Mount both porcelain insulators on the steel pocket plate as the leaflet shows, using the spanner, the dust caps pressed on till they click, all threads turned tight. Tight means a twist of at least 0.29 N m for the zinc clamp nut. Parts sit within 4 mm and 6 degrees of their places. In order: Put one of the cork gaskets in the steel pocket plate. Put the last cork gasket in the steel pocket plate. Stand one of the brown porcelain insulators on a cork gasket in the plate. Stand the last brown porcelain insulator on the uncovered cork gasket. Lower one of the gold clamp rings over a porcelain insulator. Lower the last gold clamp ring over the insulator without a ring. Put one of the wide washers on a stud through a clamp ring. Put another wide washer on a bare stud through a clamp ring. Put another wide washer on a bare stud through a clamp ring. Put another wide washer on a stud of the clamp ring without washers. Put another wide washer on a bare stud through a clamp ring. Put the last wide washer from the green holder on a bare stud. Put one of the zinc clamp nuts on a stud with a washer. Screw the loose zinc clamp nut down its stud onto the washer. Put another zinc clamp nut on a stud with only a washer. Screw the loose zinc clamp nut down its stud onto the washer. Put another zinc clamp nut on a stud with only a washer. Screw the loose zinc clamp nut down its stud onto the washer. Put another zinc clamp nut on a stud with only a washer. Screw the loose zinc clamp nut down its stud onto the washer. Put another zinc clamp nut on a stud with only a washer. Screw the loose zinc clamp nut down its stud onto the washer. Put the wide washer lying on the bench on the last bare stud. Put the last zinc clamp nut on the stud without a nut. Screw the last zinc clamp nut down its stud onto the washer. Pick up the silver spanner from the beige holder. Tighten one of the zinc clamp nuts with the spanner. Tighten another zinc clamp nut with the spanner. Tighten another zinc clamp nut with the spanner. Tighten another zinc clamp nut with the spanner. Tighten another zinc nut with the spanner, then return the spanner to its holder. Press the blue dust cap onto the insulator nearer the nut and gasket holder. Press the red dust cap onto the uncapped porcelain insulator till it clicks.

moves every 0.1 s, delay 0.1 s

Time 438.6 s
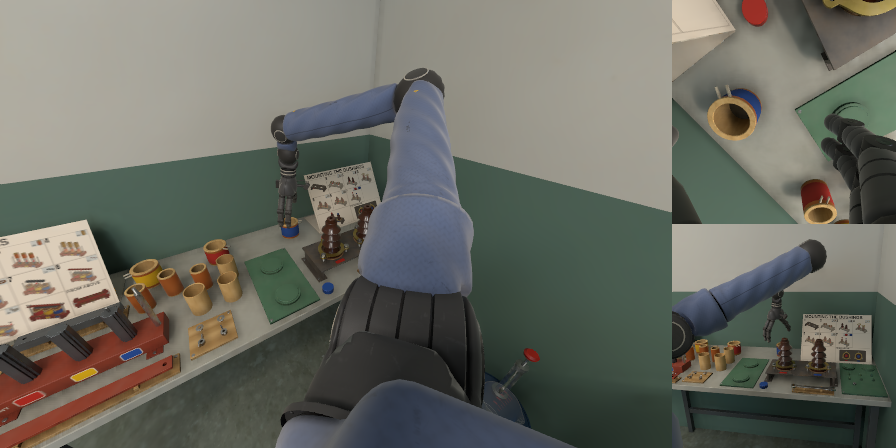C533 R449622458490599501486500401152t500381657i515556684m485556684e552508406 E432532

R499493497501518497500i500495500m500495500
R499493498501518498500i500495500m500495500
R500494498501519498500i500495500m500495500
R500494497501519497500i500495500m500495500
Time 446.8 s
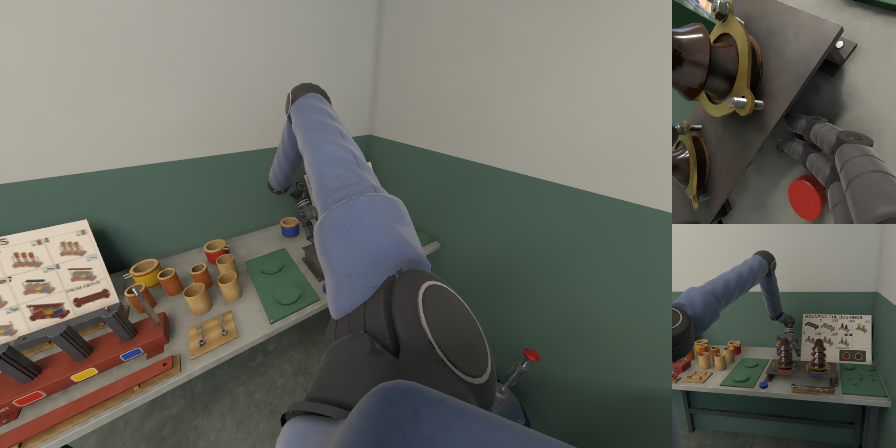C533 R486655453546576454427562529107t500381657i515511678m485511678e481516408 E432532

R489497506
R489497507
R490497506
R492497504
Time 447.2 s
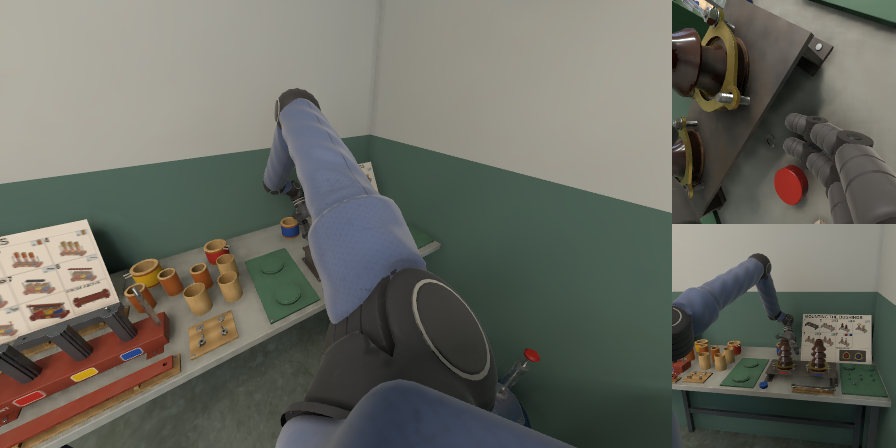C533 R481654457546576454427562529107t500381657i515511678m485511678e474519407 E432532

R495497503
hold
hold
hold
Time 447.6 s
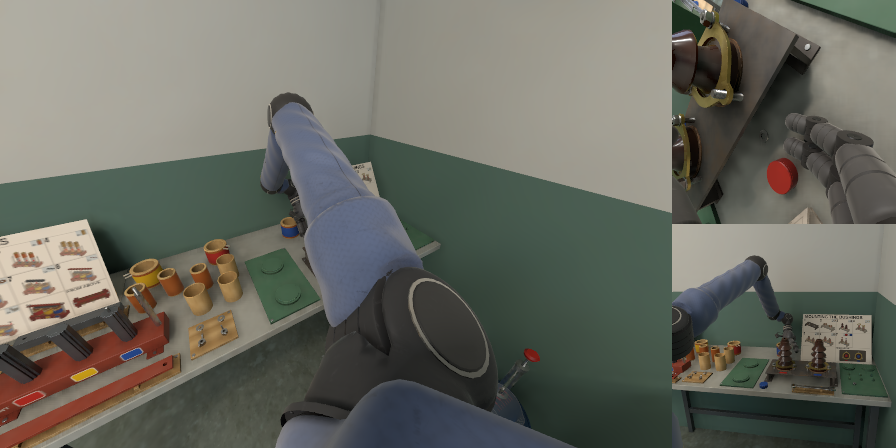C533 R479654458546576454427562529107t500381657i515511678m485511678e472520406 E432532

R503498497
R506498495501500501500
R510499493502499502500
R514499492503499502500
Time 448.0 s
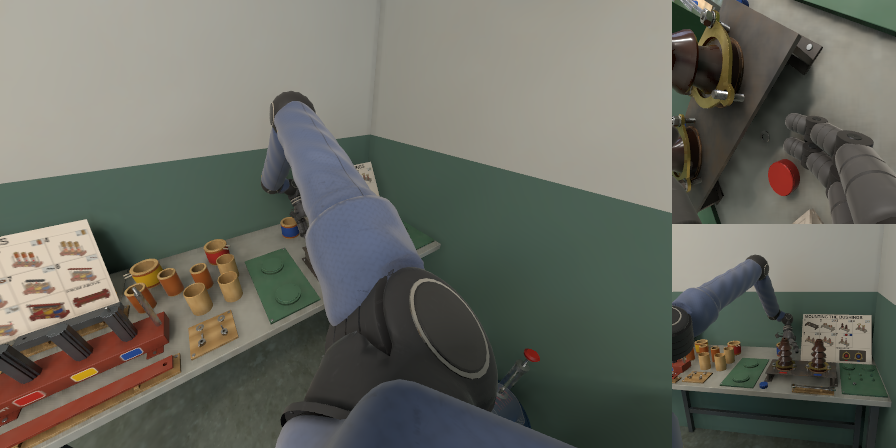C533 R481654457545577455426560529107t500381657i515511678m485511678e478517407 E432532

R514498491503499502500
R513498491503499502500
R513499492503499502500
R513499494502499501500
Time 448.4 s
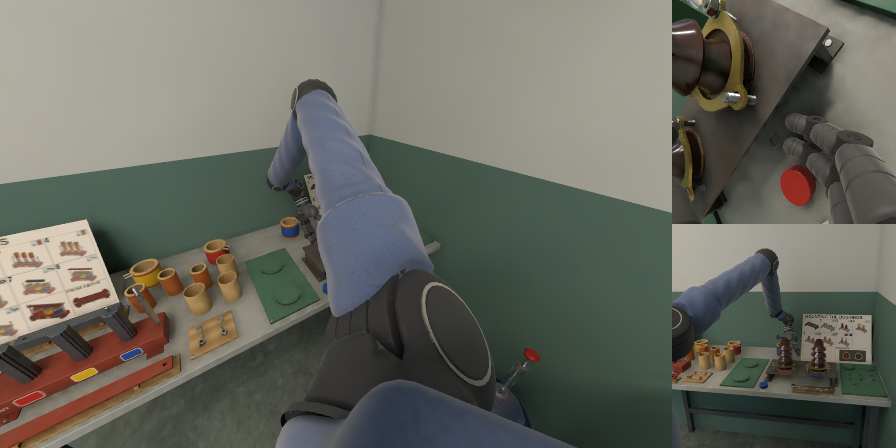C533 R487654454543581460423557531107t500381657i515511678m485511678e492511409 E432532

R513499495
R511499496
R511499497
R512498498e502502500
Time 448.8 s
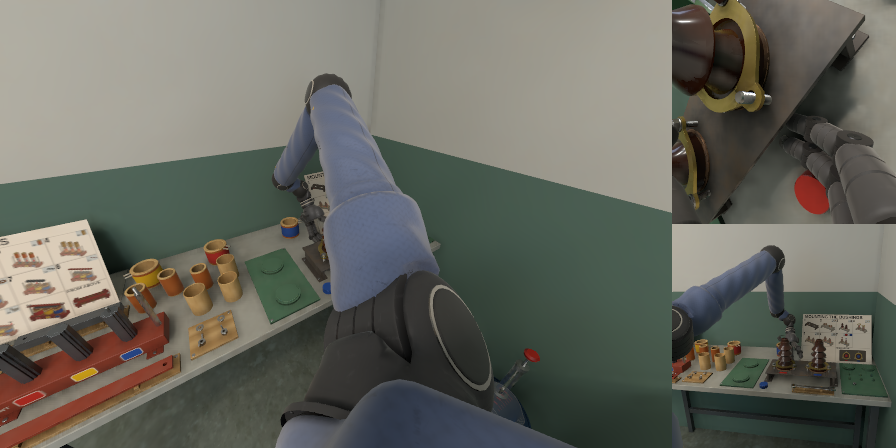C533 R492655452544581460423556531107t500381657i515511678m485511678e498510410 E432532

R512498498e502503501
R511498497e502503501
R509498498500500500500
R505498499
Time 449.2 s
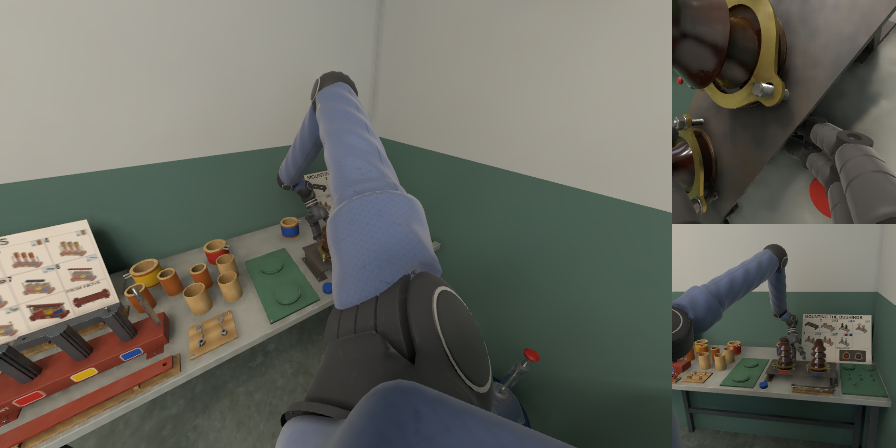C533 R496655452543581460423556531107t500381657i515511678m485511678e501509410 E432532

R502498498
R501498498
R501498499
hold
hold
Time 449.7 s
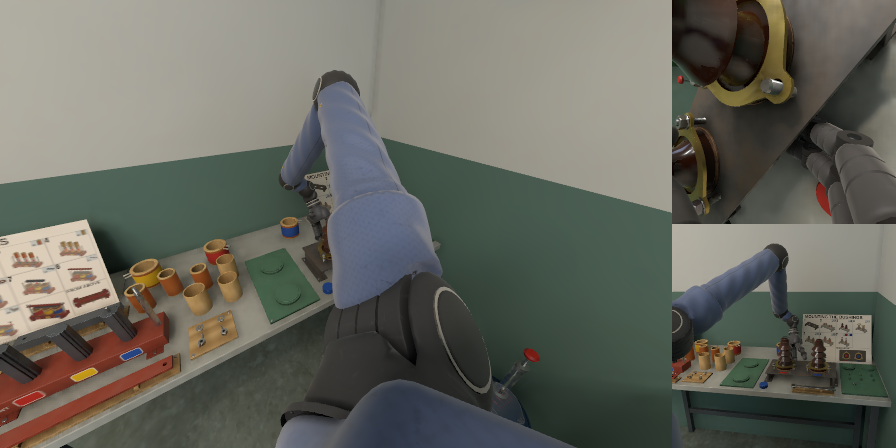C533 R497655452543581460423556531107t500381657i515511678m485511678e501509410 E432532

R500499498
R500500498
R501501499
R501501499
hold
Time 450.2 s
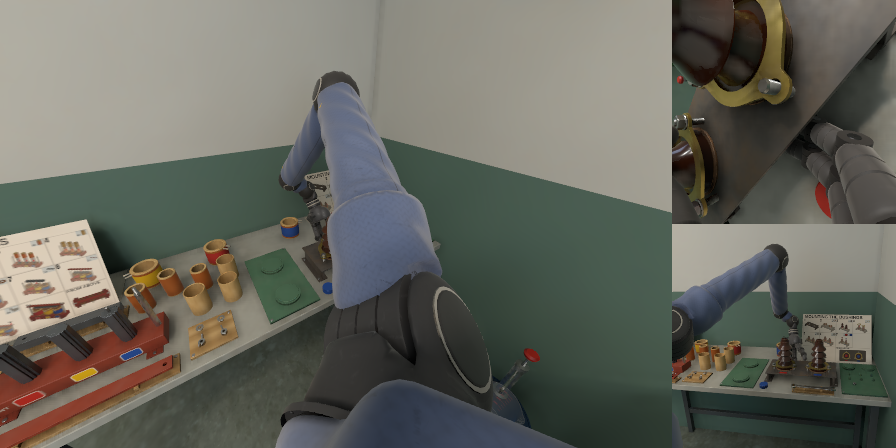C533 R497656452543581460423556531107t500381657i515511678m485511678e501510410 E432532

R501500498
R501501498
R500501499
R500500499
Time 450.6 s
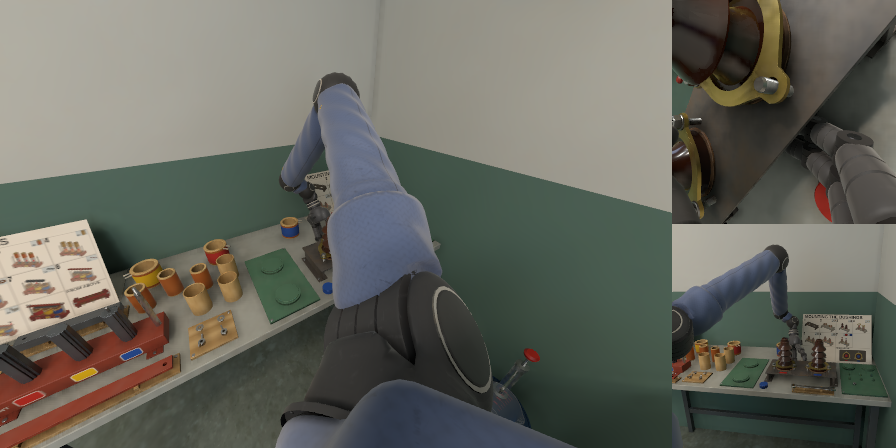C533 R497657452543581460423556531107t500381657i515511678m485510678e501510410 E432532

R501500498
R501501498
R501498499m500502501
Rm500504501
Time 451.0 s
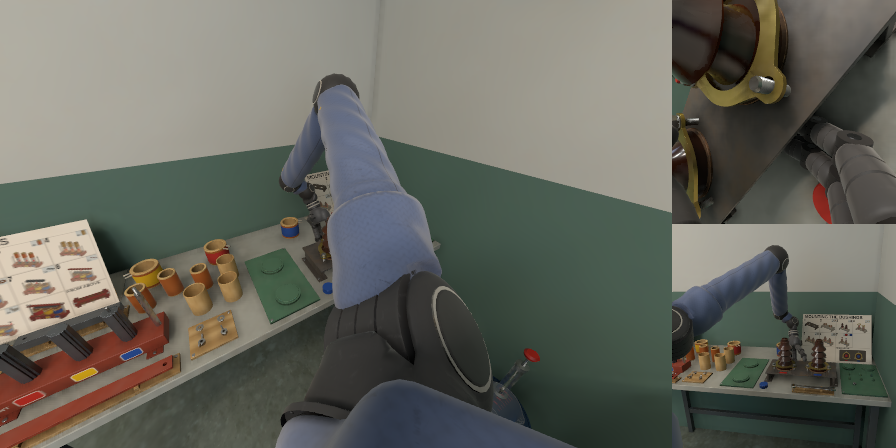C533 R497657452543581461423556531106t500381657i515511678m485508677e501510410 E432532

Rm500504501
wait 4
Rm500502501
R500499498
R497499499
R494499499500499500500m500502501
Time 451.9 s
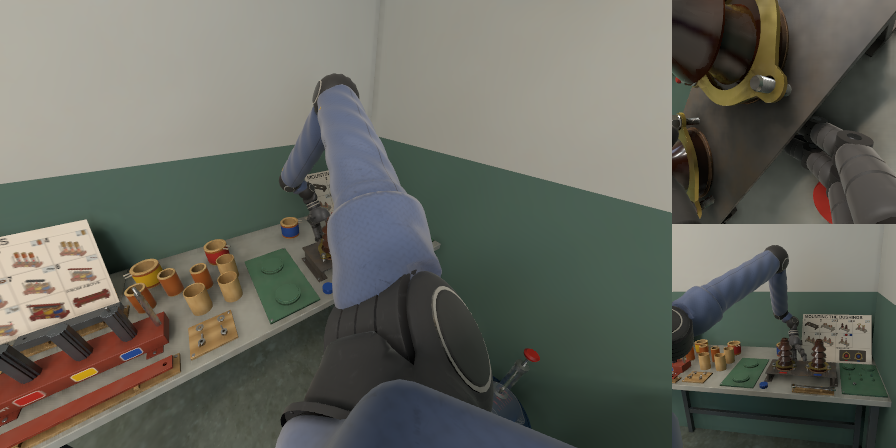C533 R496657452543581460423556531107t500381657i515511678m485510678e500511410 E432532

R492499500
R491498500
R491498500m500504502
R491499499
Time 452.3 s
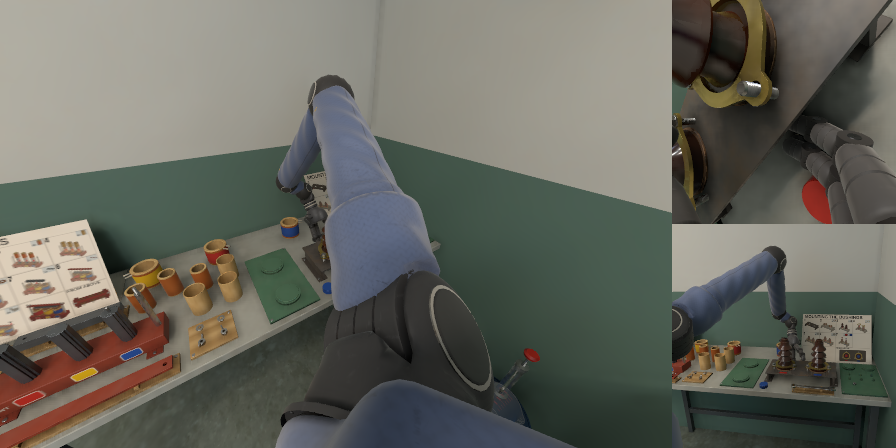C533 R493657453544581461423556530107t500381657i515511678m485510678e497511410 E432532

R491499499
R491498500
R491499500
R491499499
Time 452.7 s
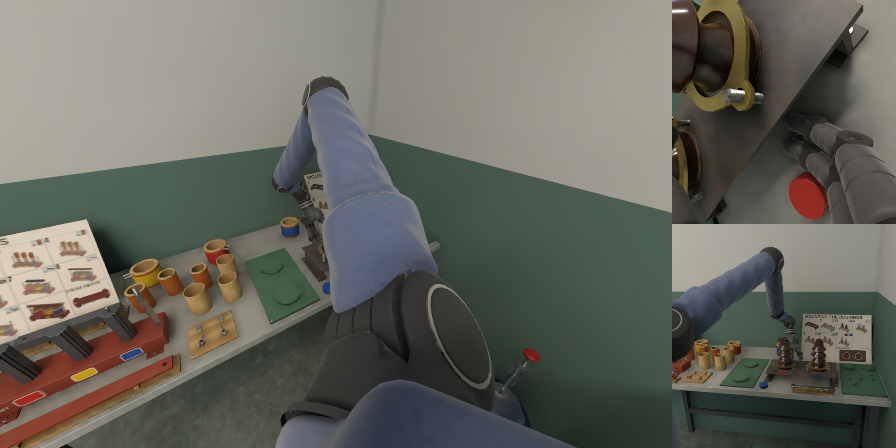C533 R488657453544581461423556530106t500381657i515511678m485509678e493512410 E432532

R491498499m500504501
R490498499m500504501
R490499499
R490499499
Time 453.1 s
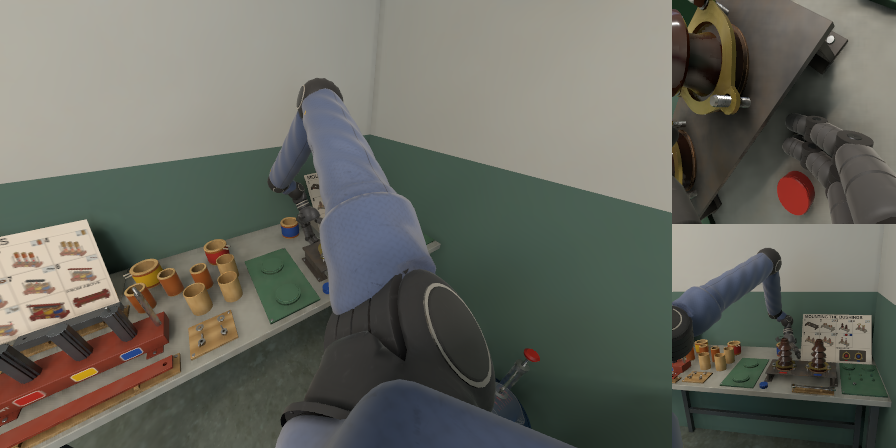C533 R484657454544581461423556530107t500381657i515511678m485510678e489513409 E432532

R490499499m500504501
R490498499500500501500
R491498499
R491499498
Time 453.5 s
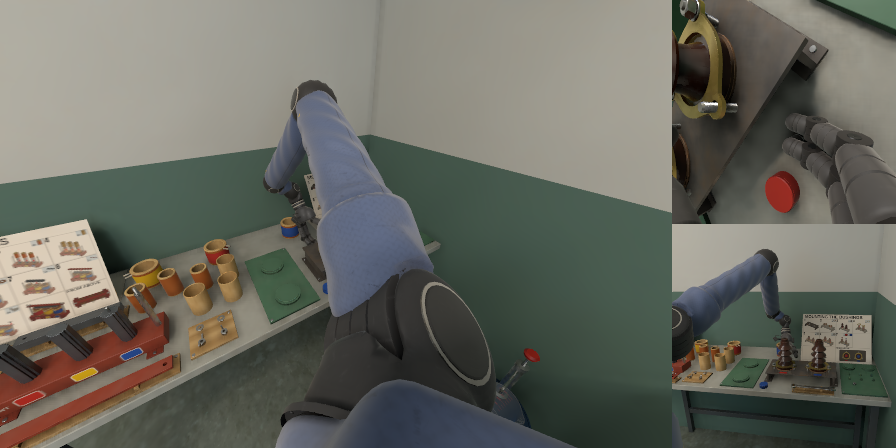C533 R479657454544581461423556530107t500381657i515511678m485510677e486514409 E432532

R490499498
R490498499m500503501
R490498499m500502501
R491499499
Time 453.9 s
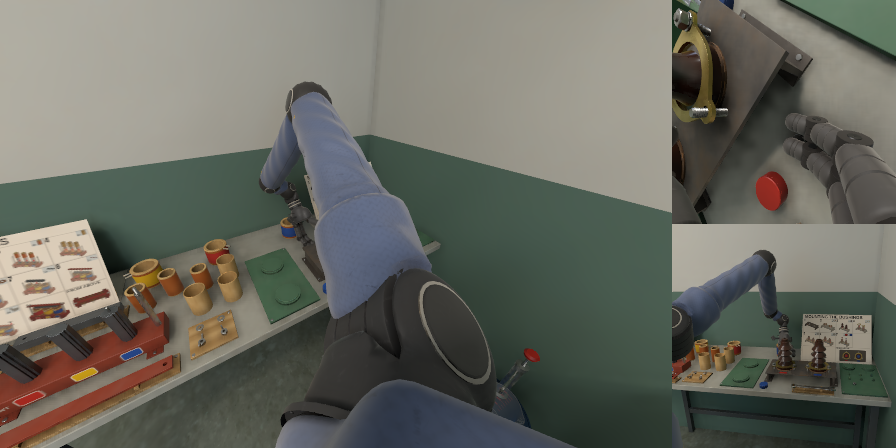C533 R475657454543581461423556530107t500381657i515511678m485510677e482515408 E432532

R494499499m500500501
R496498498
R498496498
R500495499m500503502
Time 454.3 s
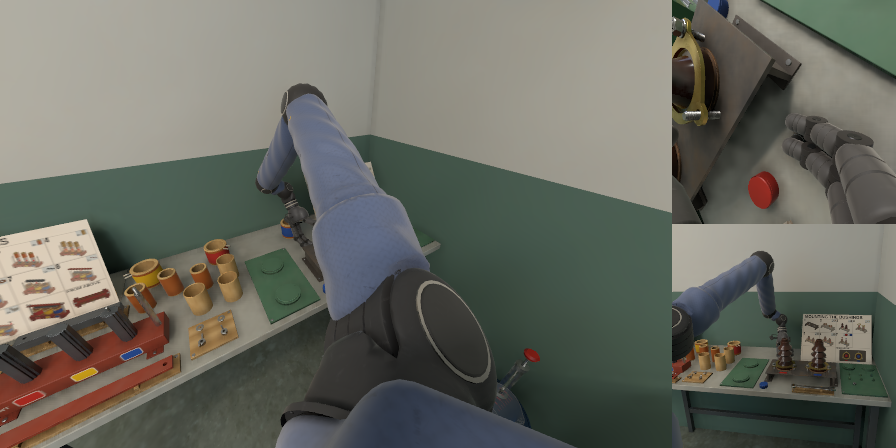C533 R472657454543581461423556530107t500381657i515511678m485509678e481515407 E432532

R500492499m500502501
R500489498m500501500
R498487498
R495486499
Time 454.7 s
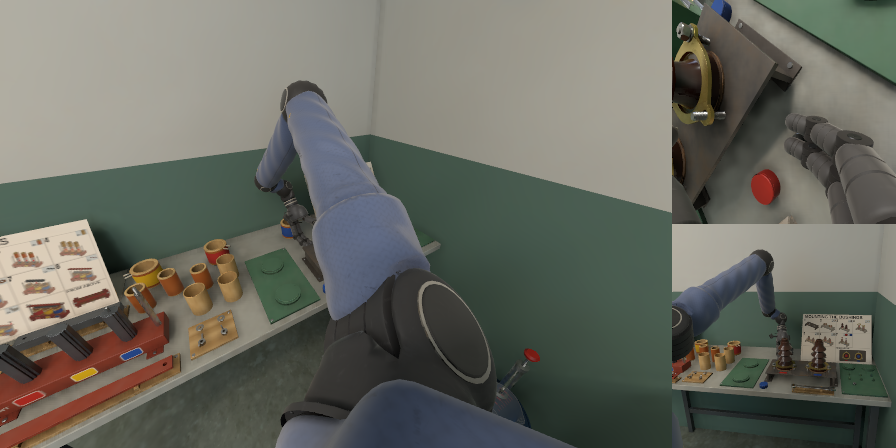C533 R471653454543581461423556530107t500381657i515511678m485511679e481513407 E432532

R493485500
R493485500
R495488499
R498492499
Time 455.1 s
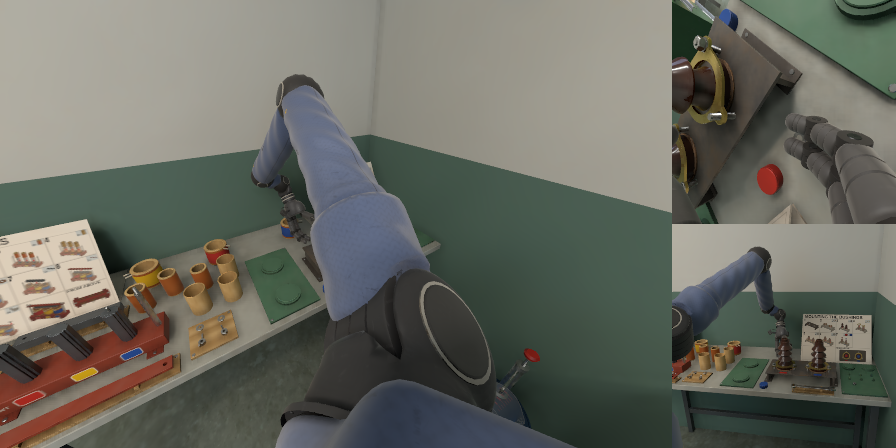C533 R468648454543581461422556530107t500381657i515511678m485511678e478510405 E432532

R500496499
hold
hold
R500495498502498502500
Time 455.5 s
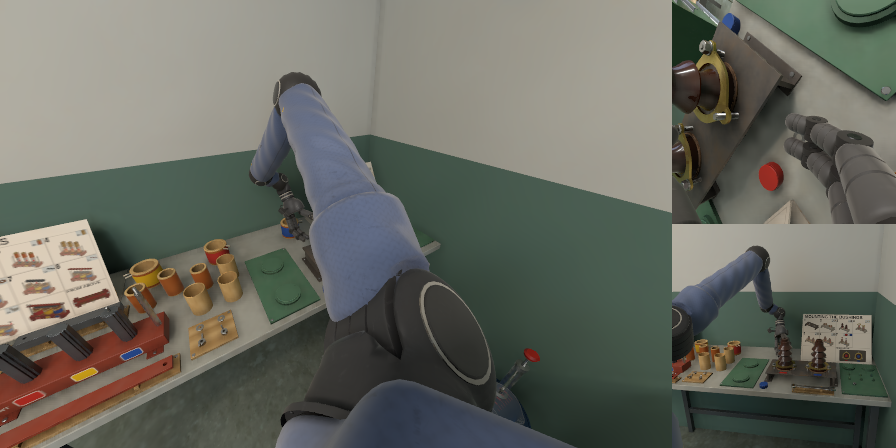C533 R468647454543581461423556530107t500381657i515511678m485511678e477510404 E432532

R499492499504495504500
R499488499506491507500
R497485499507487509500e537481501
R497484500508486511500e542481500
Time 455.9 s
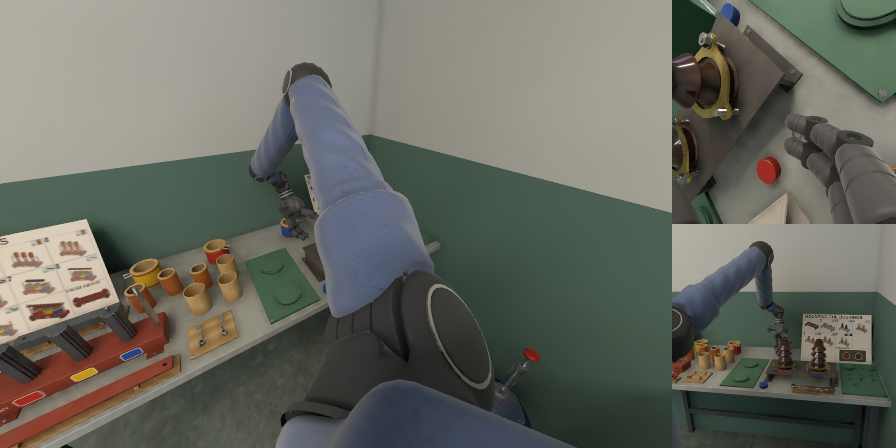C533 R467644455540587471416547525107t500381657i515511678m485511678e492501404 E432532

R497485501508486511500e541482498
R496484500507486512500
R496484501506486513500
R497484501505486513500
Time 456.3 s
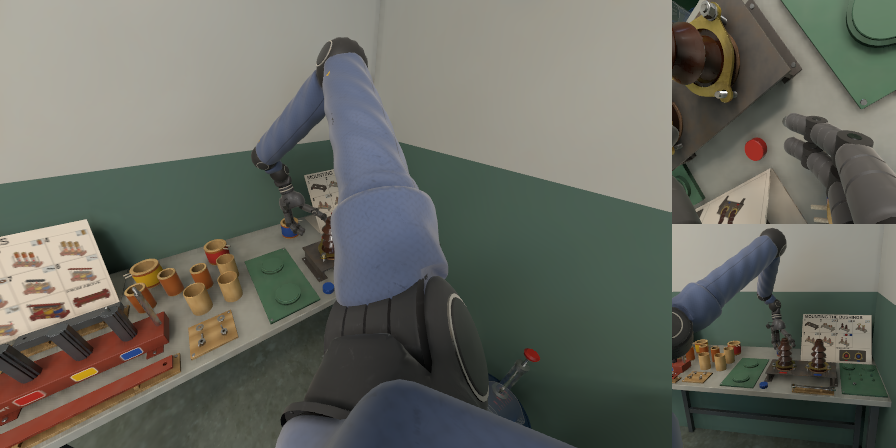C533 R464638456526596490404527506107t500381657i515511678m485511678e513492403 E432532

R497484501505485513500
R498484501504486513500
R498485501503486514500
R498487501502489511500
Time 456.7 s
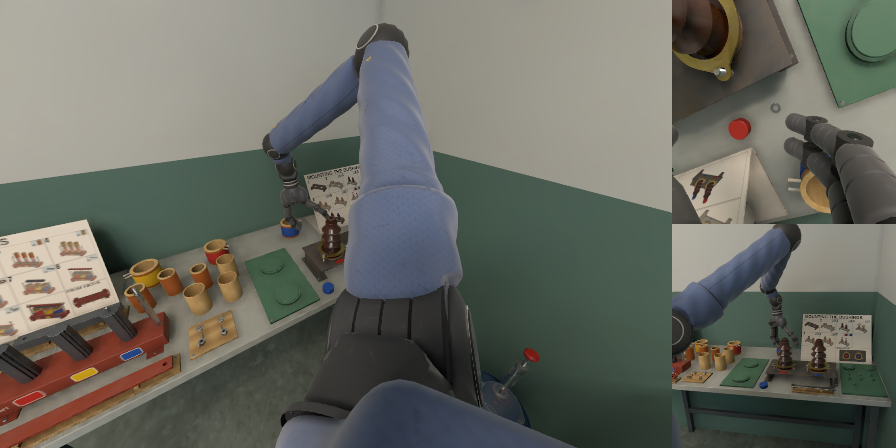C533 R462632458507600499401507485107t500381657i515511678m485511678e534489401 E432532

R499491500501493507500e526510502
R499495499500496504500
hold
hold
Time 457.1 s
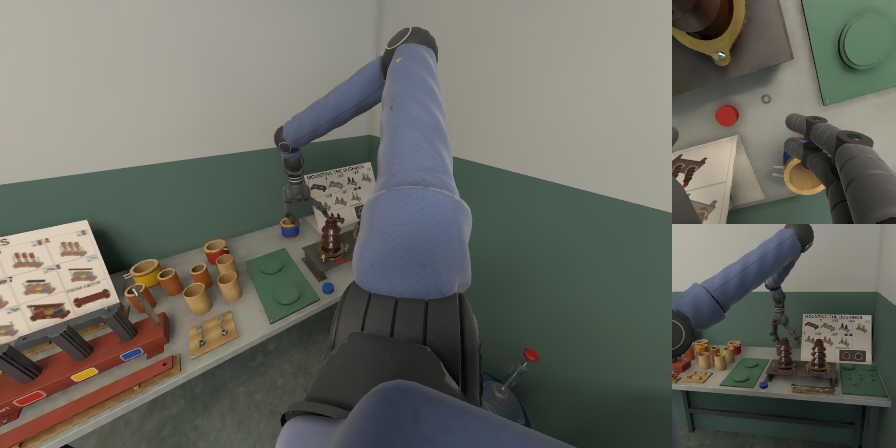C533 R461630458500600500402500478107t500381657i515511678m485511678e542491400 E432532

hold
hold
Rt500503502i500508502m500507502
Rt500510508i500529507m500528507
Rt500514511i500556505m500556505
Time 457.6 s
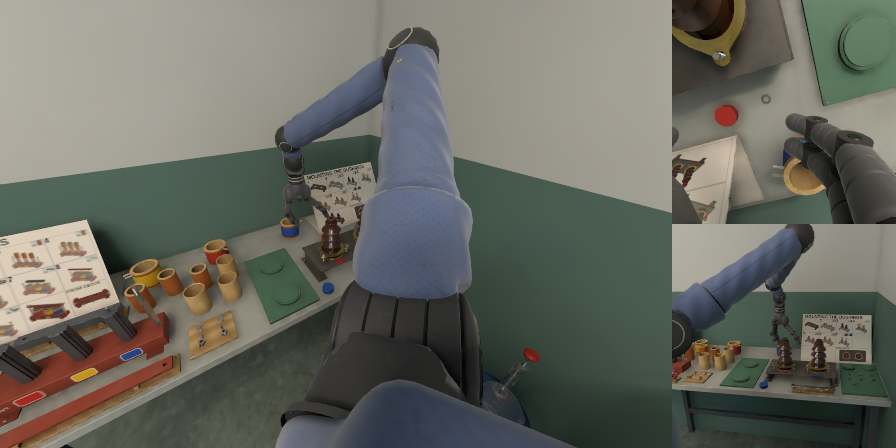C533 R461630458500600500402500478110t500383659i515515680m485515680e542491400 E432532

R500498499t500518513i500562499m500563499
Rt500514510i500549494m500550494
Rt500511507i500529493m500528493
Rt500508505m500513496
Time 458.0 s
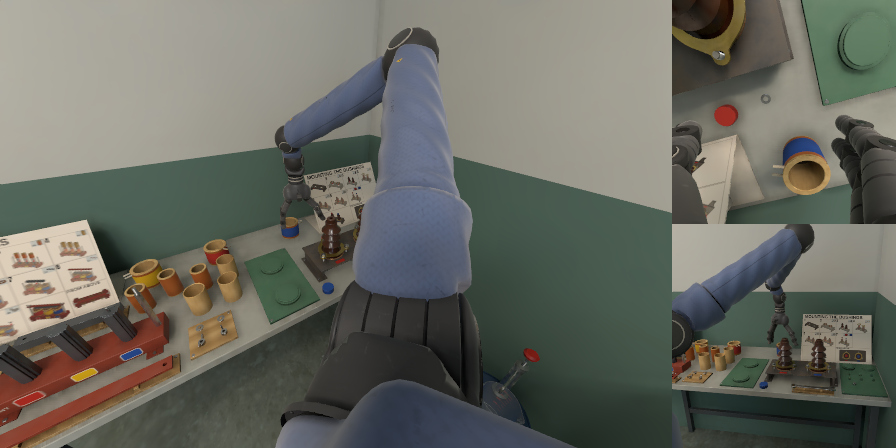C533 R461630458500600500402500478152t500401673i515582681m485582681e542491400 E432532

Rt500504503m500505498
Rt500506501i500499499m500500499
R501498499500496500500t500513500i500490499m500490499
R502498499500491500500t500512500i500489500m500489500
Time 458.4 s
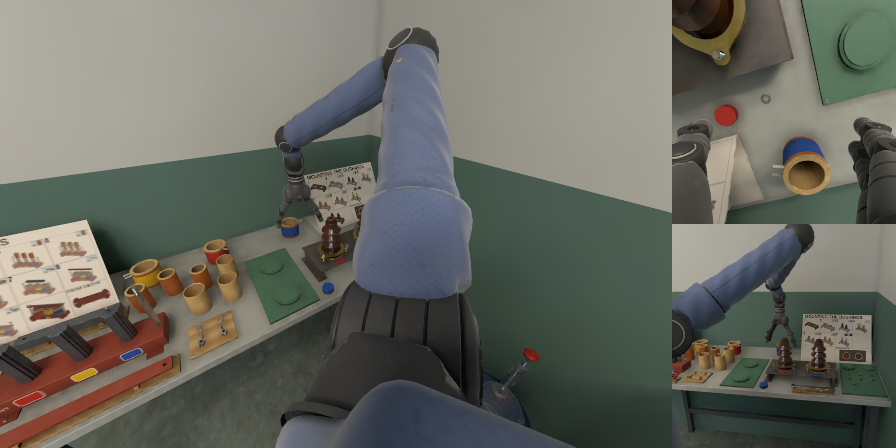C533 R461630458500600500403500477152t500410677i515588678m485588679e542491400 E432532

R502499498501485500500t500511499i500489499m500490499
R502500498501478500500t500508500i500489500m500489500
R502499499500475500500t500507500i500489500m500489500
R503499499500474500500t500506500i500488500m500489500
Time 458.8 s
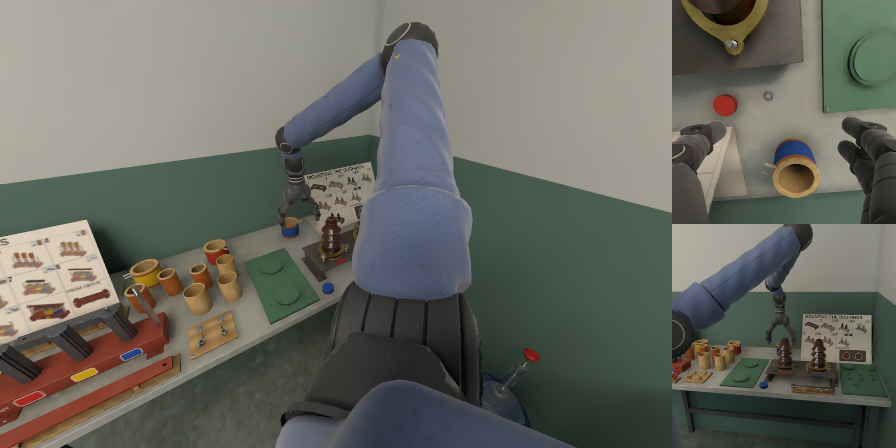C533 R462630458500600500415500447122t500426677i515570678m485571678e539487399 E432532

R503499499500473500500t500506500i500488500m500489500
R502499498500473501500t500507500i500488500m500489500
R502499498500474501500t500508500i500488500m500489500e489493497
R503500498501474500500t500508500i500488500m500489500
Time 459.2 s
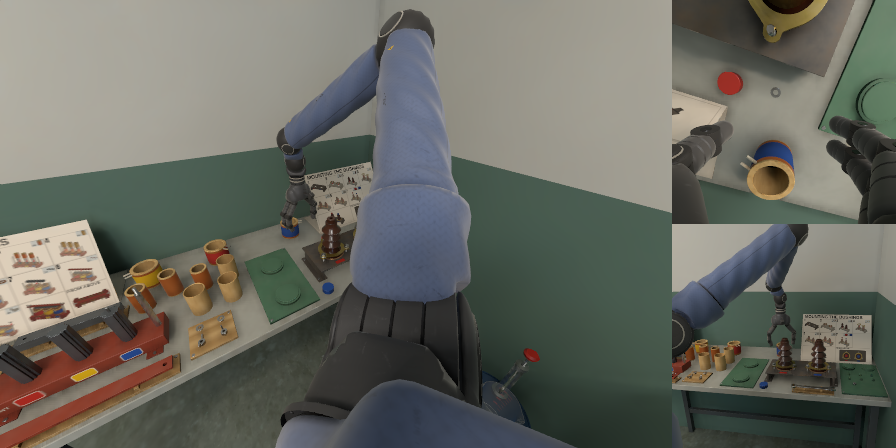C533 R463631458500600500444499417100t500434677i515556678m485557678e536483396 E432532

R503500498501474500500t500509500i500488496m500488499
R502499499500475500500t500509500i500488490m500488493
R503499499500474500500t500509500i500487484m500488488
R503499499500474500500t500509500i500489487m500488484
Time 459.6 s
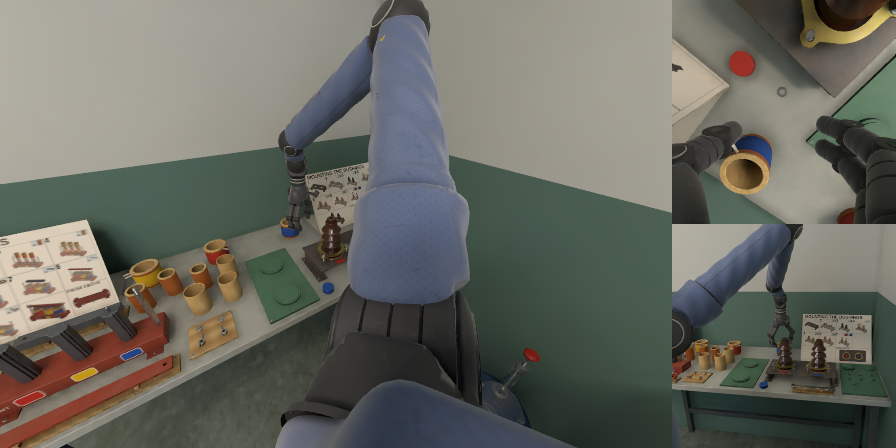C533 R464632458500600500481500402072t500445677i515538668m485541672e531478394 E432532

R502499498500474500500t500511494i500490492m500489488
R502499499501474501500t500512489i500490497m500490494
R502500499501474501500t500512485i500494499m500491498e487496498
R503500498500474500500t500512488i500495500m500495500
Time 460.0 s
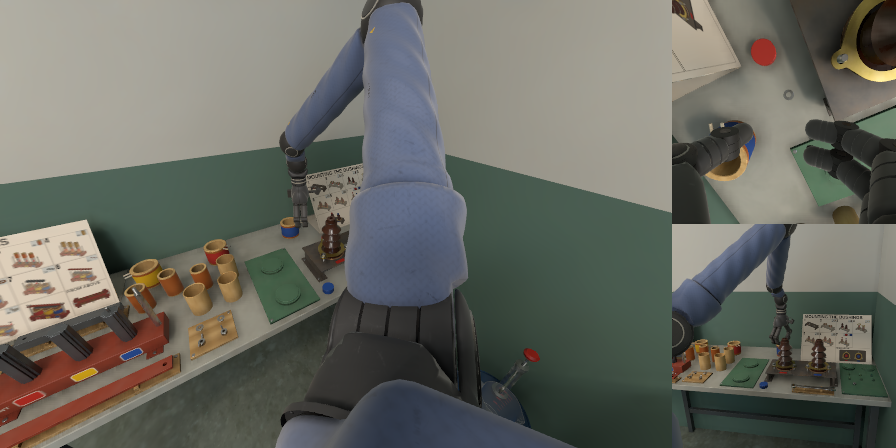C533 R464632458500600500517500401048t500458669i515528660m485529660e526475392 E432532

R503499498500474500500t500509492i500496500m500495500
R503499498500475500500t500507497
R503499499500475500500t500505499
R502499499500474501500t500505500e492501501
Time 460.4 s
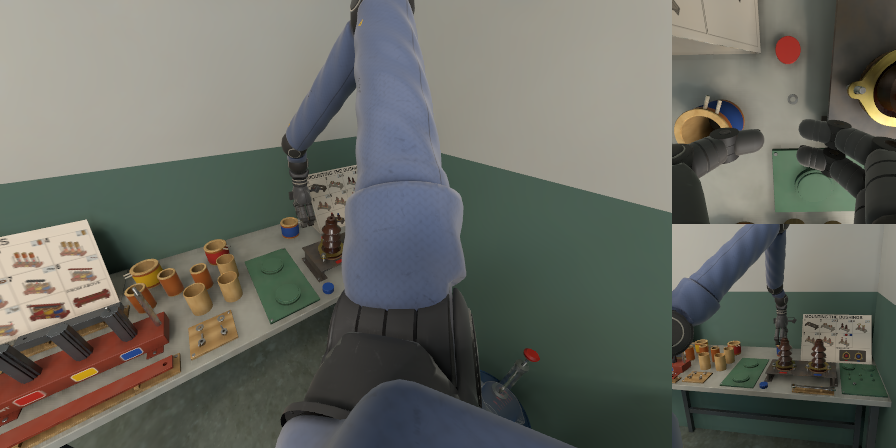C533 R466633458500600500554500416031t500470658i515523660m485524660e520471389 E432532

R502500498500474501500e501506504
R503500498501474500500t500504499i500498499m500498499
R503500499501474500500t500499500i500499500m500499500e493503502
R502499499500474500500t500501499i500498499m500498499e502507506
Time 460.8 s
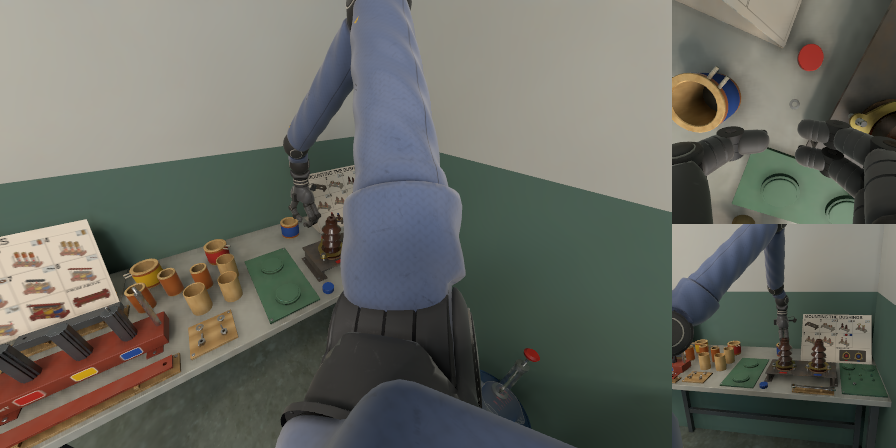C533 R466633458500600500583500445025t500475658i515522660m485522660e519470389 E432532

R502499499500474500500t500501500i500501500m500501500
R503499499500474500500e499505505
R502499498500474500500m500501501e505508507
R502500498500474500500t500501501
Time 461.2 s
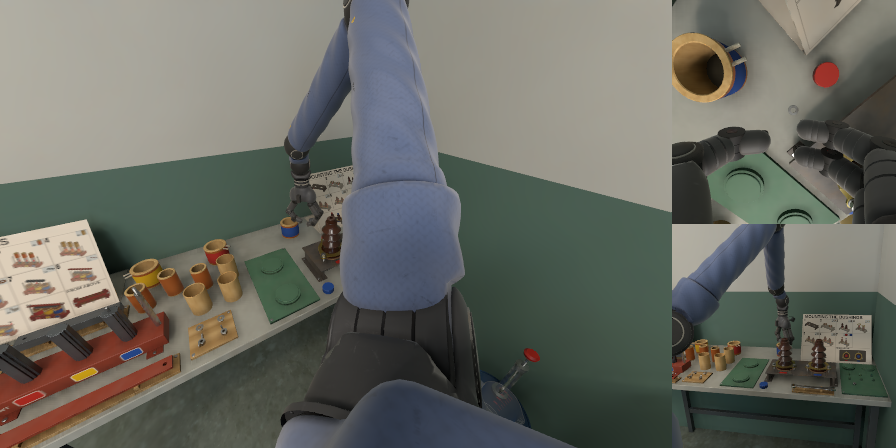C533 R467634458500600500599500488025t500475658i515523660m485523660e521472390 E432532

R503500498500474500500e493503502
R502499498500475500500e502506505
R502499499501480500500
R502499499501486500500e499505504
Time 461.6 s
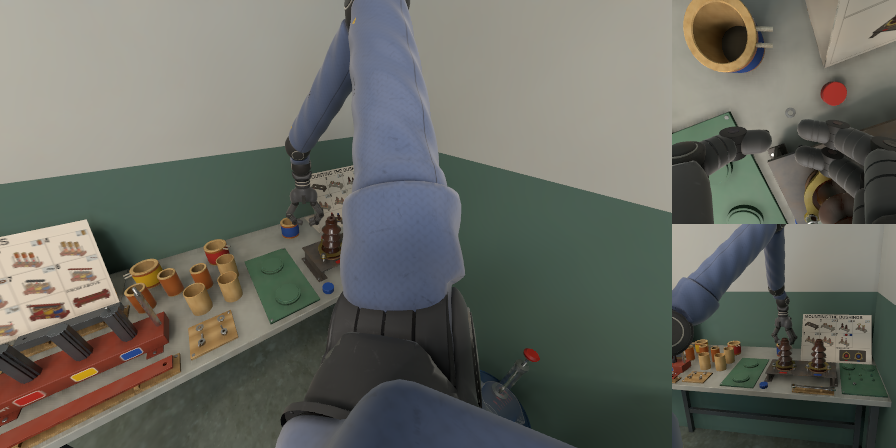C533 R468635458500600500597500524024t500476659i515523660m485523660e520471389 E432532

R501498499500493500500
hold
hold
hold
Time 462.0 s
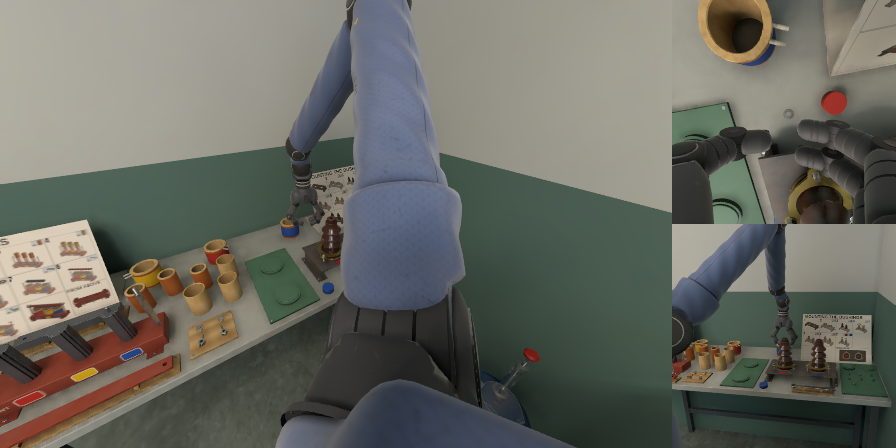C533 R468635458500600500595500530024t500476659i515523660m485523660e521471389 E432532

R501508498500495500500
R503521497500490500500
R504536496500484501500
R505544496500479501500
